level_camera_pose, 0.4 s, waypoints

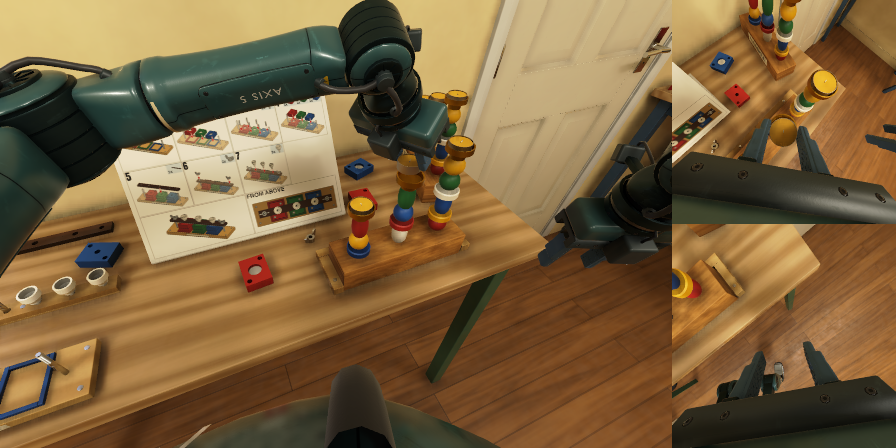R 343 359 296, 2 97 25, 100 -1 -5, 53. L 112 258 410, 37 82 44, 79 -2 -62, 37. Base. Camera 502, 0 70 72, 100 0 0
R586590324502597525600499495053 L528565352537582544579498438037 B500500500

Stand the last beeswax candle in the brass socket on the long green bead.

R586590324502597525600499496053 L530568354536582544579498438035
